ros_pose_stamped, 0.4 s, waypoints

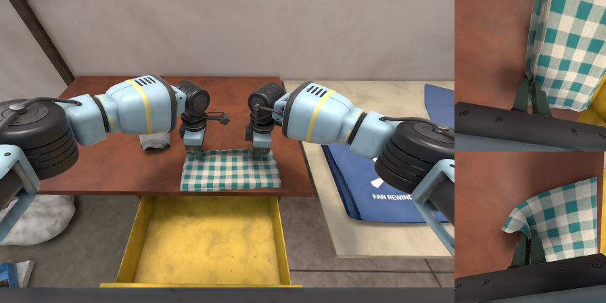R 584 -98 834, -5 0 -100, -100 6 5, 5. L 589 91 835, -7 1 -100, -100 6 7, 9. Base. Head 0 50. Camera 174 0 1343, 64 0 -77, 0 -100 0
right_pose: {position: {x: 0.5845, y: -0.0977, z: 0.8341}, orientation: {x: 0.686, y: -0.727, z: -0.016, w: 0.017}}
right_gripper: {position: 0.0049}
left_pose: {position: {x: 0.5892, y: 0.0912, z: 0.8347}, orientation: {x: 0.685, y: -0.728, z: -0.026, w: 0.021}}
left_gripper: {position: 0.0087}
base: {forward: 0.0000, left: 0.0000, turn_left: 0.000}
head: {pan: -0.001, tilt: 0.872}

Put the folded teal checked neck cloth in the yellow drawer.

right_pose: {position: {x: 0.5816, y: -0.0986, z: 0.8306}, orientation: {x: 0.686, y: -0.727, z: -0.017, w: 0.019}}
right_gripper: {position: 0.0065}
left_pose: {position: {x: 0.5885, y: 0.0919, z: 0.8352}, orientation: {x: 0.685, y: -0.728, z: -0.027, w: 0.022}}
left_gripper: {position: 0.0047}
